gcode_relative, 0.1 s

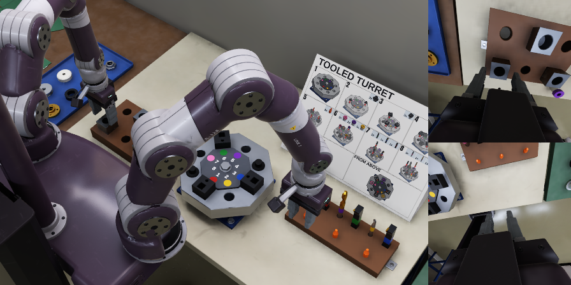R 332 -364 258, -1 0 -100, 1 -100 0, 31. L 355 333 98, 0 0 -100, 0 -100 0, 58. Base. Camera -291 -690 1362, 47 43 -77, 64 -77 -4

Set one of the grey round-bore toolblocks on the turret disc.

T2 G91 G1 X-0.7 Y-0.7 Z-8.9
